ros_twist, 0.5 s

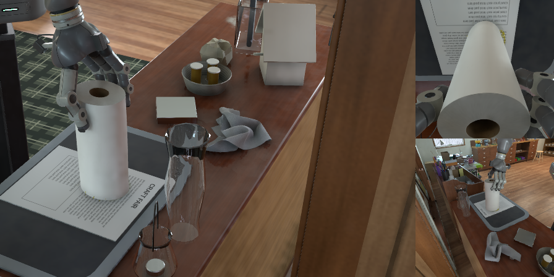R 555 208 206, 23 22 -95, -66 75 2, 84, tips 0 -56 176, 30 46 178, 0 52 178, -30 45 178. Camera 1683 -25 916, -76 32 -56, 35 93 5

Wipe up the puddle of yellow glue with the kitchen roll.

twist: {linear: {x: 0.014, y: 0.121, z: 0.048}, angular: {x: 0.00, y: 0.00, z: 0.00}}
gripper: {position: 0.069}
thumb: {thumb_x: 0.000, thumb_y: 0.000, thumb_z: 0.000}
index: {index_x: 0.000, index_y: 0.000, index_z: 0.000}
middle: {middle_x: 0.000, middle_y: 0.000, middle_z: 0.000}
ring: {ring_x: 0.000, ring_y: 0.000, ring_z: 0.000}
